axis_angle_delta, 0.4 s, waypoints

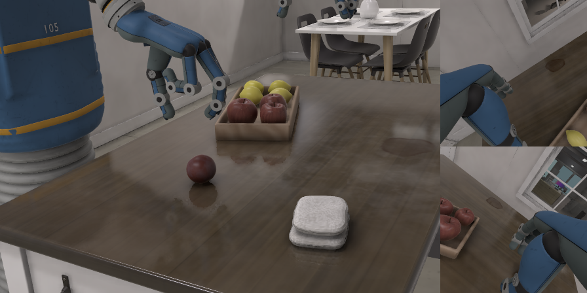R 741 -202 124, 11 1 -99, 98 16 11, 78, tips 27 23 198, 42 126 200, 11 126 199, -18 64 106. L 813 325 261, 0 0 -100, -100 0 0, 154, tips 27 17 196, 37 -167 198, 7 -168 200, -22 -169 194. Camera 1364 -1111 429, -49 80 -34, 86 50 -6

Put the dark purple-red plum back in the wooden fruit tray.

right position: 6.8 -8.8 -2.9; rotation: -0.47 -0.59 0.66 6.9; gripper: 7.7; thumb: 0.0 0.0 0.0; index: 0.0 0.0 0.0; middle: 0.0 0.0 0.0; ring: 0.0 0.0 0.0
left position: 0.0 0.0 0.0; rotation: 0.48 0.82 0.31 0.1
